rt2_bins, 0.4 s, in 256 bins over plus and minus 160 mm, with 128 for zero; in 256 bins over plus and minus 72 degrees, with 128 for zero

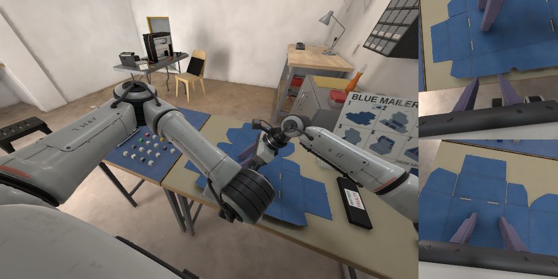R 531 62 19, 0 49 -87, 100 1 0, 59. L 346 70 34, 33 19 -92, 1 -98 -20, 50. Base. Camera 145 33 476, 68 29 -67, 40 -92 0

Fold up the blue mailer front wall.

0 128 127 128 128 128 128 135 140 129 139 142 127 101 155 128 128 128
